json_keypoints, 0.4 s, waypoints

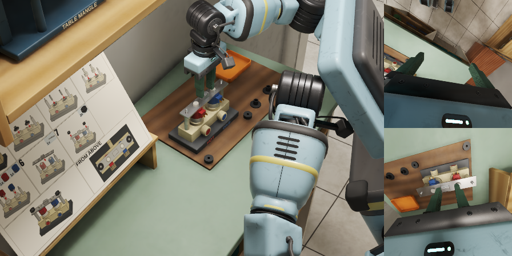R 575 -203 163, -1 1 -100, 40 92 1, 32. L 331 155 301, 0 0 -100, 0 100 0, 110. Base. Camera 320 846 1110, 19 -68 -71, -97 -26 -1
{"right": {"points": [575.6, -204.2, 282.6, 564.5, -226.7, 162.4, 585.2, -179.3, 162.8]}, "left": {"points": [330.8, 155.1, 420.6, 330.8, 220.1, 300.6, 330.8, 90.1, 300.6]}, "base": [0.0, 0.0, 0.000]}

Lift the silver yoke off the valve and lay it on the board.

{"right": {"points": [580.1, -215.7, 268.6, 569.0, -238.7, 148.5, 589.7, -191.3, 148.6]}, "left": {"points": [331.0, 155.4, 420.6, 331.0, 220.4, 300.5, 330.9, 90.4, 300.6]}, "base": [-0.1, -0.2, 0.000]}
